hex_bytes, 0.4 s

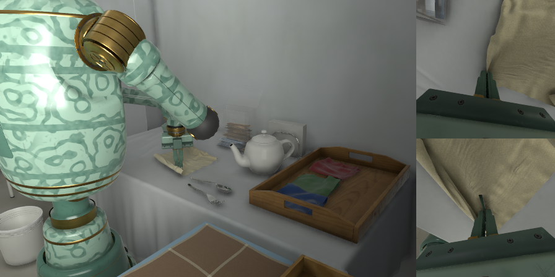R -131 472 1148, -1 100 4, 99 1 13, 5. L -131 471 1377, 26 96 14, -65 28 -71, 2. Base. Camera 495, -1 31 95, 100 5 0

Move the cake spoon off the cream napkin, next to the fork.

7CE7FD803800800800F63800800800800800800F94800800800
